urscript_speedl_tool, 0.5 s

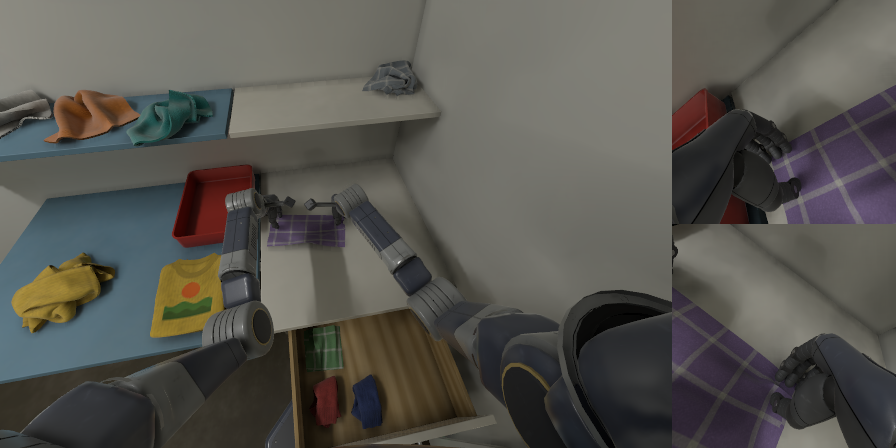R 2 666 535, -5 100 -2, -8 1 100, 14, tips 15 35 123, 21 63 124, 4 64 124, -13 62 121, -28 64 109. L -197 664 531, 8 100 0, 5 -1 -100, 32, tips 15 -23 124, 21 -70 125, 4 -72 126, -13 -71 122, -27 -73 109. Base. Head -10 52. Camera 1441, 0 79 61, 100 0 0

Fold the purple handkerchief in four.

speedl(in_tool([-0.001, 0.000, 0.001, 0.00, 0.00, 0.00]), a=5) # right
rq_move(255) # right
set_thumb([0.010, 0.073, -0.035]) # right
set_index([-0.002, -0.044, -0.015]) # right
set_middle([0.000, -0.025, -0.010]) # right
set_ring([0.000, -0.008, 0.000]) # right
set_little([0.000, -0.008, 0.001]) # right
speedl(in_tool([-0.001, 0.000, 0.001, -0.01, 0.01, 0.00]), a=5) # left
rq_move(209) # left
set_thumb([0.001, -0.015, 0.002]) # left
set_index([0.000, 0.018, 0.000]) # left
set_middle([0.001, 0.025, -0.005]) # left
set_ring([0.000, 0.016, 0.001]) # left
set_little([0.000, 0.018, 0.000]) # left
set_base([0.000, 0.000, 0.000])
set_head([0.00, 0.00])
